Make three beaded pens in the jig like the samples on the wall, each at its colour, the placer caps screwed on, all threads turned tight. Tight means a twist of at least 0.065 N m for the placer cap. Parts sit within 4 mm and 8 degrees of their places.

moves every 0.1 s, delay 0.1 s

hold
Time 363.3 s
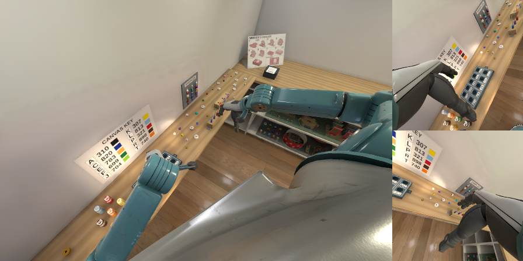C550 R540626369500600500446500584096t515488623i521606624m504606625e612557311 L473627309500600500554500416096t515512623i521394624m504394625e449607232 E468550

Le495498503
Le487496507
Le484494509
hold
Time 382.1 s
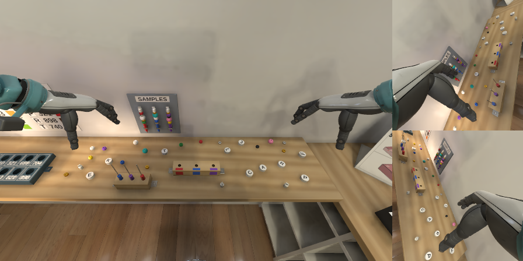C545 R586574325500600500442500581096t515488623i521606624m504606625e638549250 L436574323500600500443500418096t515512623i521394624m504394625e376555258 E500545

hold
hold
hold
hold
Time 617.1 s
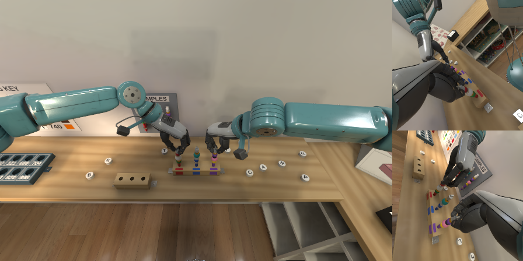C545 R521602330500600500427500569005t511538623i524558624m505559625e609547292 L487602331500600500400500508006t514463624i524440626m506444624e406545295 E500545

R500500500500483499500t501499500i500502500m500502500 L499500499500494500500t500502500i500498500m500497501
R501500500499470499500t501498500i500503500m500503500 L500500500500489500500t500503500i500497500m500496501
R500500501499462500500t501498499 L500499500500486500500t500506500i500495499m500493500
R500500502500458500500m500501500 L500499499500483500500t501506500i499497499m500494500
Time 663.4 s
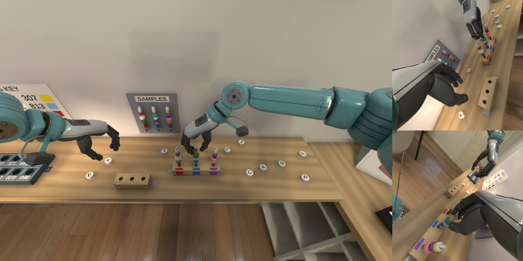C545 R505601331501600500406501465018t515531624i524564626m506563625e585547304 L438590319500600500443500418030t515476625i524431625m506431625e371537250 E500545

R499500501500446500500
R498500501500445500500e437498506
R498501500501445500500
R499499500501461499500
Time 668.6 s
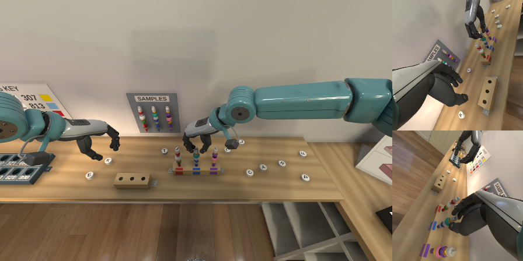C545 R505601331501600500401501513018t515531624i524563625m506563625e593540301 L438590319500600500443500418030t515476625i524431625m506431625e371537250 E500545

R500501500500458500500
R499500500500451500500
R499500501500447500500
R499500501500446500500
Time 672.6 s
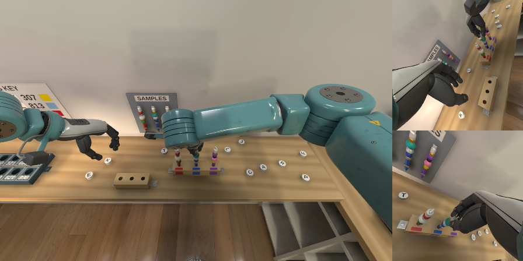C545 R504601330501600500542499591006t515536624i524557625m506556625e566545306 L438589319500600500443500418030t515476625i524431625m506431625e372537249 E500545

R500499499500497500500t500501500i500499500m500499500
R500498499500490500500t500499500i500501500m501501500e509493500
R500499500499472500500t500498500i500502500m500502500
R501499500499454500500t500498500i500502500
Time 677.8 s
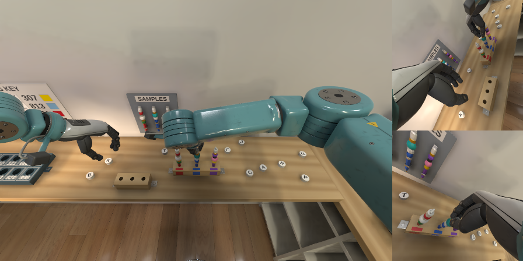C545 R504602330500600500542500591004t516538623i523553624m506560626e566546306 L438590319500600500443500418030t515476625i524431625m506431625e372537250 E500545

hold
Rt500506498m500493497
R501499500500498500500t500503499m500497499
R501498500500494500500t501500500m500501500e506493501
R501499500500477500500t500499500i500501500
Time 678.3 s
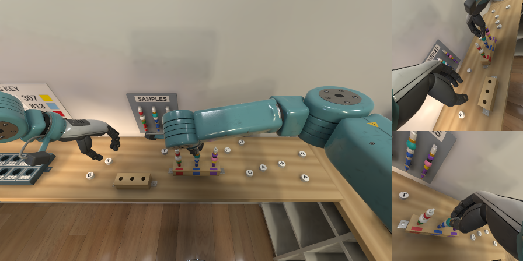C545 R504601330500600500538500592006t516537624i524554624m506560626e567544306 L438590319500600500443500418030t515476625i524431625m506431625e372537249 E500545

R501499500500458500500t500498500i500502500m500502500
R502499499500448500500t500498500i500502500m500502500e548490493
R502500499499445500500t500497500i500503500m500503500
R501500500499445500500e542492488
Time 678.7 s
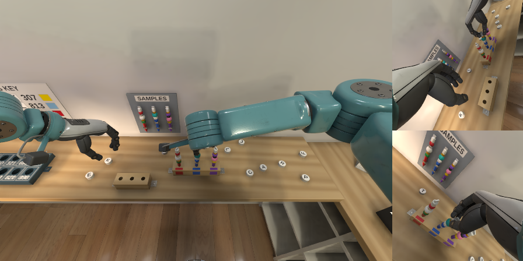C545 R505601330501600500470500595011t516534624i524557624m506563626e584541304 L438589319500600500443500418030t515476625i524431625m506431625e371537249 E500545

R501500501499447500500t500499500
R501500501500452501500t500499500i500504500e520485492
R501499501500459501500t500498501i500505501m500499500
R500499502500464501500
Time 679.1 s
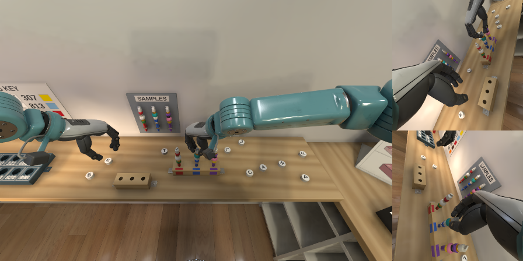C545 R505601329501600500419501558014t516533624i524560624m506564626e594535301 L438590319500600500443500418030t515476625i524431625m506431625e371537249 E500545

R500499503500465501500
R500500502500465500500t500499500i500501500m500500499e496520502
R500500501500464500500
R500501500499460500500i500501500
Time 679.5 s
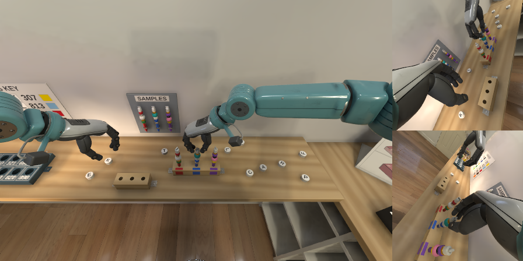C545 R505601330501600500401501511017t515531625i524563625m506563625e592542301 L438590319500600500443500418030t515476625i524431625m506431625e371537249 E500545

R499500501500454500500
R499500501500449500500
R499500500500446500500
R498500500500445500500
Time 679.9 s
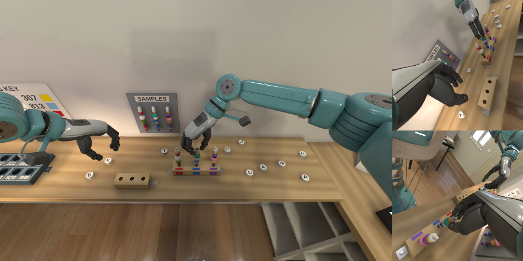C545 R505601331500600500417500444018t515530625i524563625m506564625e576549305 L438590319500600500443500418030t515476625i524431625m506431625e371537249 E500545

R498500501500444499500e432495503
R499500501501455499500
R500499500501477499500
R501500500501493499500
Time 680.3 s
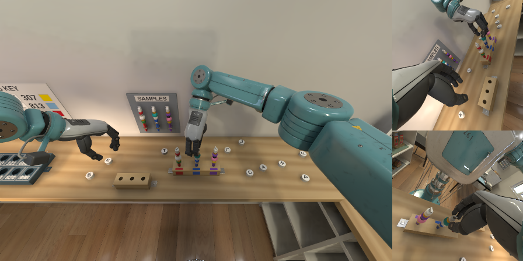C545 R504601331500600499472499404018t515530625i524564625m506564625e555547306 L438590319500600500443500418030t515476625i524431625m506431625e372537249 E500545

R501500501
hold
hold
hold
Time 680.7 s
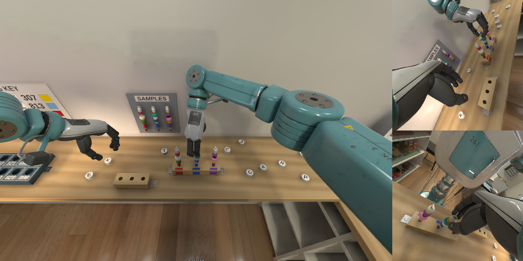C545 R504601331500600500474500403018t515530625i524564625m506564625e554547306 L438590319500600500443500418030t515476625i524431625m506431625e372537249 E500545

R502500500500502500500t500503500i500499500m500499500
R503501500500504500500t500505500i500496500m500496500
R502501499500505500500t500505500
R501500500500506500500t500505500i500495500m500496500
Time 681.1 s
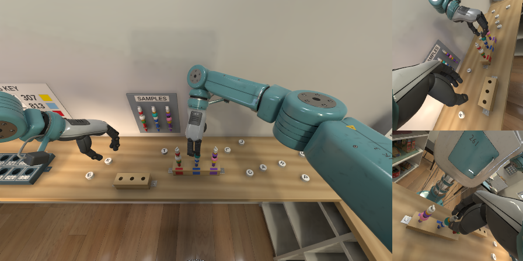C545 R505601331500600500471500404013t516534625i524561625m506561625e557548306 L438590319500600500443500418030t515476625i524431625m506431625e372537249 E500545

R500500500500510500500i500495500m500496500
R501501500500517500500t500503499i500499500m500499500
R501501500500531500500t501507497i499498499m500499499e537501500
R501501500500544500500t501511496i499496498m500497498
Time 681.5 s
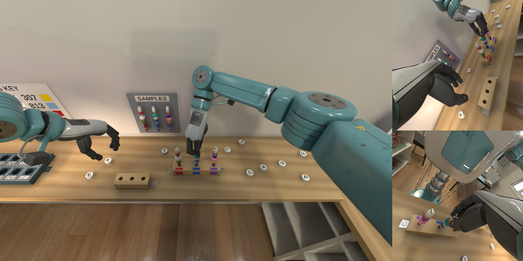C545 R505601331501600500445501417007t515537624i524559626m506558625e567548306 L438590319500600500443500418030t515476625i524431625m506431625e372537249 E500545

R501501500500550501500i499495498e556500493
R500500499500551501500t503512496i499493497m500494497
R499500499500550501500t505514495i498493497m500493497
R499500499500548501500t506515495e535482490
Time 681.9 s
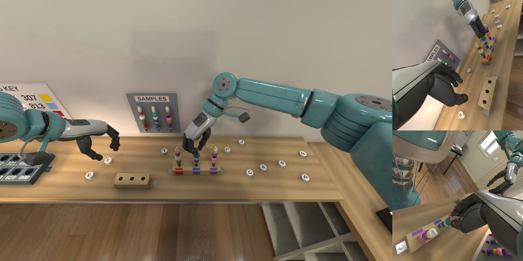C545 R505602331501600500406501467005t513538623i524558625m506559625e588547303 L438590319500600500443500418030t515476625i524431625m506431625e371537249 E500545

R500499499500544501500
R500499499500539501500
R499500499500537500500e507488497
R499500498499538500500t506509497i499496498m499495497e504510498
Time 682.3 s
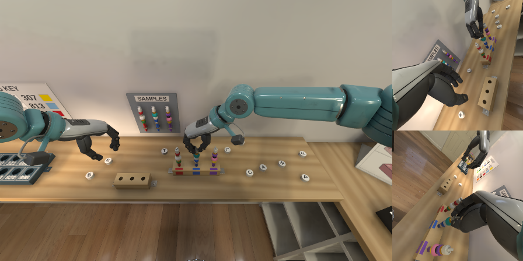C545 R505602330501600500406501535005t513539623i524558625m507559625e595539301 L438590319500600500443500418030t515476625i524431625m506431625e372537249 E500545

R499500499500540500500t506508497e500528499
R499499501501532501500t507509497i499495499
R499499502501516501500t507511496i499494498m500493497
Rt506510497i499495499m500495498
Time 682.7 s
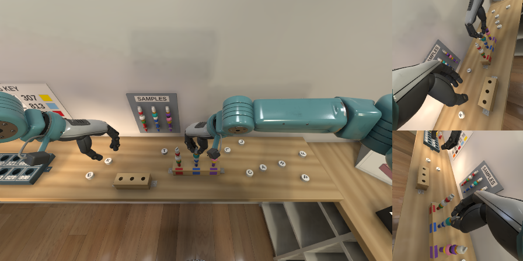C545 R505602330500600501428500570005t514538623i524558625m506559624e594546300 L438590319500600500443500418030t515476625i524431625m506431625e371537249 E500545

Rt507512496i498494498m500494498
R500499500t507513496
R500499500500499500500t503506498i499497499m500497499
R500499500500498500500t500499500i501500500m500500499
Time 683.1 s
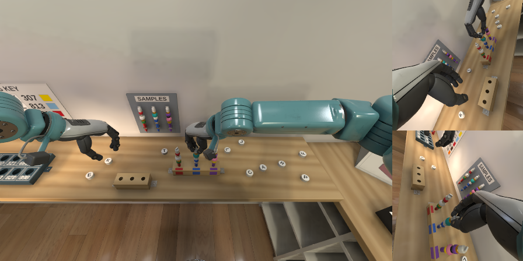C545 R505602330500600501429500570005t514539624i524558625m506558624e594546300 L438590319500600500443500418030t515476625i524431625m506431625e372537249 E500545

R500499500499496500500t500499500i500501500m500501500
R500499500500493500500t500499500i500502500m500502500
R501499500500483499500t501498500i500502500m500502500
R501500500499470499500t501498500i500503500m500503500e502489500
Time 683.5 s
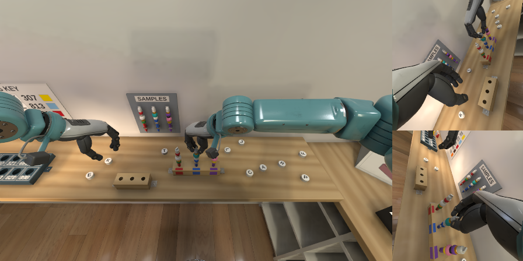C545 R505602330500600500422500563009t513536624i524560625m506560625e595545300 L438590319500600500443500418030t515476625i524431625m506431625e372537249 E500545

R501500501499463500500
R500500502500461501500t500497500i500501500m500501500
R500500502500460501500t501496500i500501500
R500500501500458500500e480511507
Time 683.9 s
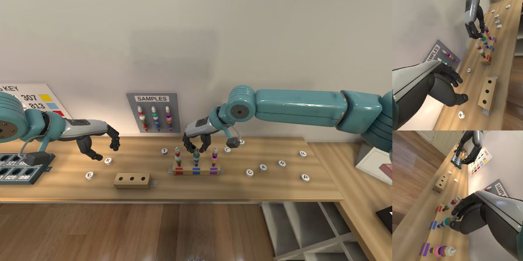C545 R505601331500600500400500507015t514532624i524562625m506563625e593546301 L438590319500600500443500418030t515476625i524431625m506431625e371537249 E500545

R499500500500453500500
R499500500500448500500m500501501
R499501501500446500500t501499501
R498500501500446500500e441497508
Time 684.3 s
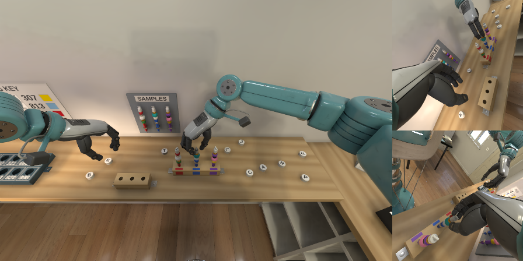C545 R505601331500600500421500438018t515530624i524563625m506564625e576550305 L438590319500600500443500418030t515476625i524431625m506431625e371537249 E500545

R498500500500446499500
R499499500501452499500
R500500500501472499500
hold
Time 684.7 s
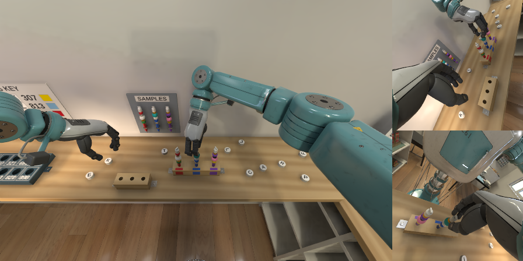C545 R504601331499600499472499404019t515530625i524563625m506564625e555548305 L438590319500600500443500418030t515476625i524431625m506431625e372537249 E500545

hold
hold
R500500500500502500500t500505500i500497501m500496500
R501500500500504500500t500506500i500496501m500495500
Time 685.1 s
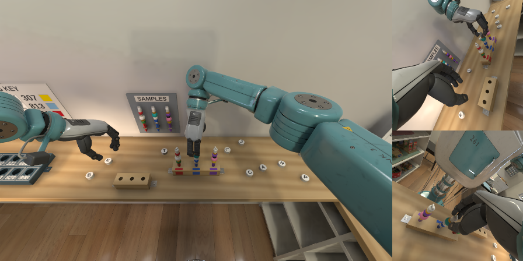C545 R504601331500600500474500403018t515530625i524563625m506564625e554548305 L438590319500600500443500418030t515476625i524431625m506431625e372537249 E500545

R501501500500505500500t500506500i500495500m500494500
R500501500500506500500t500502499i499497499m500499499
R500501500500510500500t500507498i499496499m500497499
R501501500500518500500t501512496i499494498m500495498e523500502
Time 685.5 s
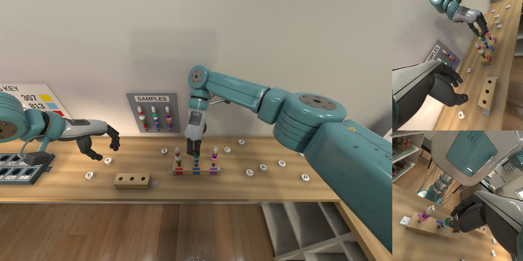C545 R505602331500600500463500407008t515536624i524558625m506559625e558549306 L438590319500600500443500418030t515476625i524431625m506431625e372537249 E500545

R501500500501531500500t502516494i499492497m499492497
R501500500501543500500
R501500499500550501500t503513496e556501493
R501500499500551501500
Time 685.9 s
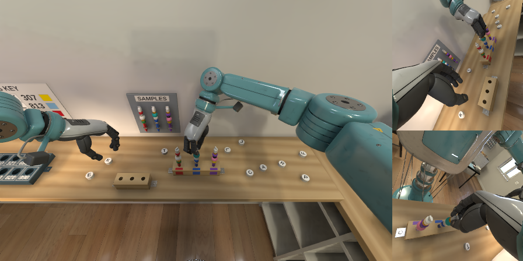C545 R505602331501600501424501435003t513539623i525557625m506558625e578549305 L438590319500600500443500418030t515476625i524431625m506431625e371537249 E500545

R500499499500550501500
R500500499500549501500t506511496i498494498
R500499499500545501500e525479493
R500499499500540501500t508510497i498496499
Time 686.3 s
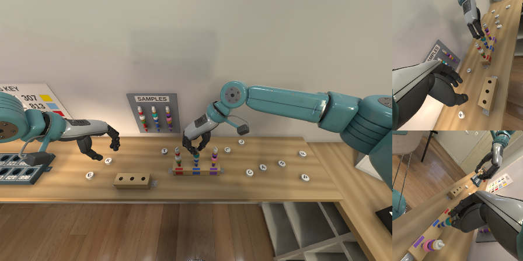C545 R505602331501600501400501502003t511539623i524556625m506558625e593544301 L438590319500600500443500418030t515476625i524431625m506431625e371537250 E500545

R499500499500538501500t508509497m500493497e508492497
R499500499499540500500e504516497
R499499500500541501500t508506499i499498500m500495498e499530498
R500499501501530501500t508507498i499498499
